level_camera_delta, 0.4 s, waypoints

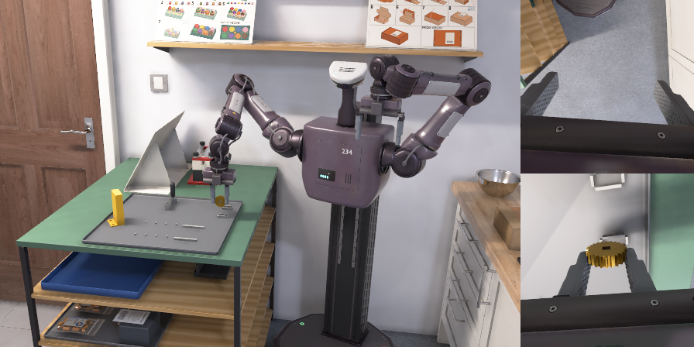R -136 710 1749, 0 100 3, 98 0 -19, 39. L 357 395 1488, 0 100 0, 88 0 -48, 110. Base. Camera 779, 1 33 95, 100 -2 0

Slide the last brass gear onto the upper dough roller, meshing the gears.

R451452564499549501490 L500500500500500500500 B500500500
